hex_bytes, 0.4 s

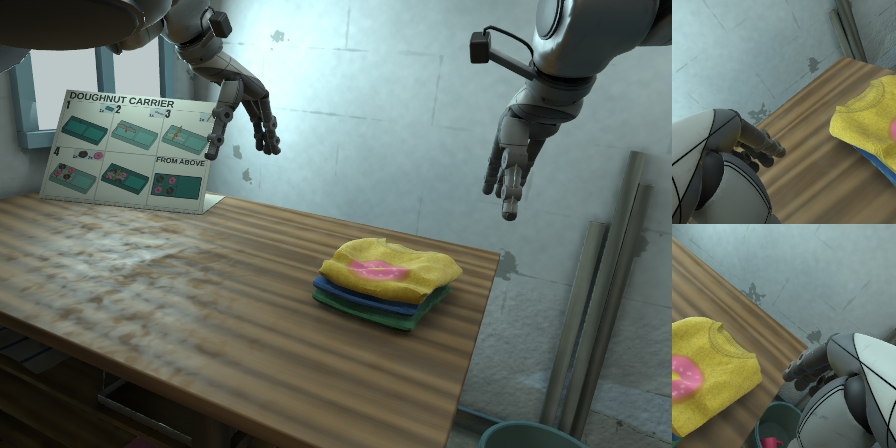R 218 122 553, -7 100 2, 25 -1 97, 104, tips 9 -11 133, 25 113 135, 7 113 135, -12 113 132. L -133 111 701, 6 100 -4, -56 0 -83, 104, tips 9 10 133, 25 -112 135, 7 -112 136, -11 -113 132. Camera 344, 2 30 95, 100 -8 0

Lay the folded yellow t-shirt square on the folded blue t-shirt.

done
